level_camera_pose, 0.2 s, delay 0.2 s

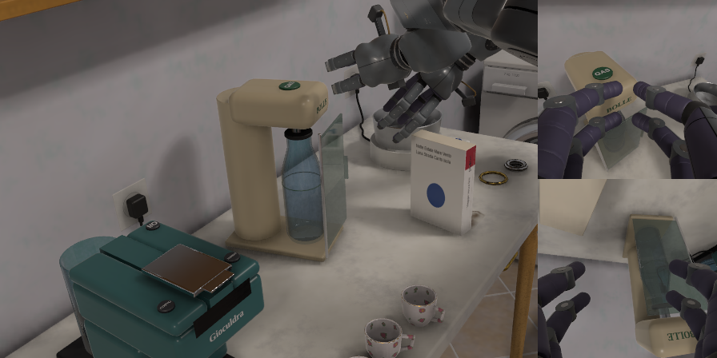R 228 523 1261, -68 72 12, -25 -8 -96, 102, tips 22 -61 176, 22 61 176, -22 61 176, -22 -61 176. L 114 370 1147, -47 40 79, 86 0 51, 12, tips 22 16 176, 22 -15 176, -22 -16 176, -22 16 176. Camera 794, -4 45 89, 100 10 0
R557631565432572512475492404102t500500500i500500500m500500500r500500500 L529592537453540579586500551012t500500500i500500500m500500500r500500500

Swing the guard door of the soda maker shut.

done
